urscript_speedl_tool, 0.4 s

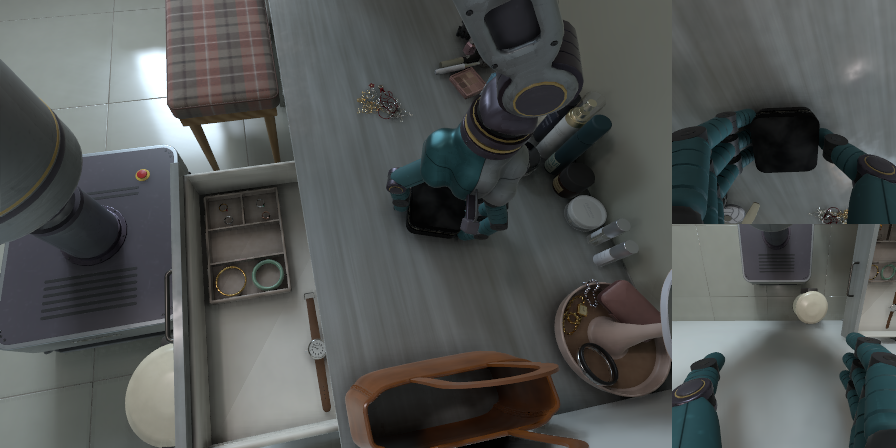R -570 341 -103, 0 100 0, 98 0 18, 202, tips 0 -119 232, 37 116 235, 0 116 235, -37 116 235. L 223 642 303, -1 100 0, -98 -1 18, 99, tips 0 67 232, 37 -59 235, 0 -61 234, -37 -60 235. Camera 1434, 4 92 38, 100 -5 0

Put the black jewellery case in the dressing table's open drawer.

speedl(in_tool([0.000, 0.000, 0.000, 0.00, 0.00, 0.00]), a=5) # right
rq_move(0) # right
set_thumb([0.000, 0.000, 0.000]) # right
set_index([0.000, 0.000, 0.000]) # right
set_middle([0.000, 0.000, 0.000]) # right
set_ring([0.000, 0.000, 0.000]) # right
speedl(in_tool([0.000, 0.002, -0.007, 0.00, 0.00, 0.00]), a=5) # left
rq_move(152) # left
set_thumb([0.000, -0.036, -0.005]) # left
set_index([0.000, 0.020, -0.003]) # left
set_middle([0.000, 0.020, -0.003]) # left
set_ring([0.000, 0.021, -0.003]) # left
